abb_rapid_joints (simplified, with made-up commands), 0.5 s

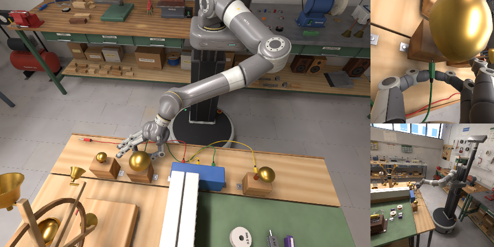R joints -37 96 -69 110 129 47 -30, 659 -278 54, 52 -46 -72, -1 -85 53, 6, tips 0 -17 156, 30 95 176, 0 13 158, -30 99 175. Torso joints 908. Base. Camera 999 -61 760, -60 -6 -80, -8 100 -1
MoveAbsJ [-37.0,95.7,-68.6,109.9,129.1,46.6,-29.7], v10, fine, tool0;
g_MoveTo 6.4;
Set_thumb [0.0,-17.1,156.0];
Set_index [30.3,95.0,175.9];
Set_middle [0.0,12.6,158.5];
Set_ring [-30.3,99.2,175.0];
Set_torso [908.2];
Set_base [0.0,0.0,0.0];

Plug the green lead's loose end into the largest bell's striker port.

MoveAbsJ [-37.6,96.9,-69.0,106.7,130.0,41.2,-27.1], v40, fine, tool0;
g_MoveTo 0.0;
Set_thumb [0.0,0.3,146.6];
Set_index [30.3,95.2,176.0];
Set_middle [0.0,-15.8,139.2];
Set_ring [-30.3,99.6,174.8];
Set_base [0.2,0.0,0.0];
